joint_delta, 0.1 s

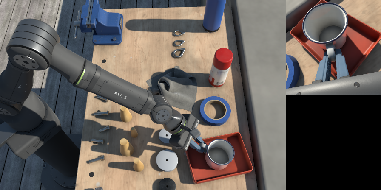R joints 55 40 86 -43 15 -127, 391 -592 54, 23 -64 -73, -94 -35 0, 13. Camera 84 -731 1037, 27 38 -88, 73 -68 -7

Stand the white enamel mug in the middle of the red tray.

R500501499506502495519
